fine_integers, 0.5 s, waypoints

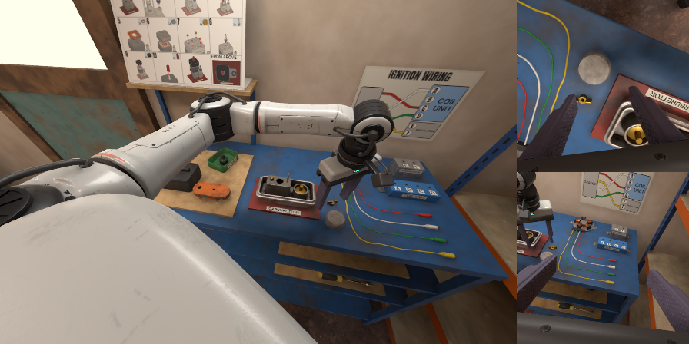R 382 -254 358, 73 47 -50, 56 -82 5, 128. L 513 114 85, 11 4 -99, -87 48 -8, 73. Base. Head 42 43. Camera 132 55 494, 54 49 -68, 67 -74 0
38184,-25450,35775,-23935,-7789,-14097,12800,51258,11445,8536,-15442,26005,-374,7339,0,0,0,7336,7491

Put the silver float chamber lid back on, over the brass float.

38182,-25426,35781,-23926,-7793,-14097,12800,51274,8291,5641,-19456,24622,-3,7336,-1,14,4,7333,7492
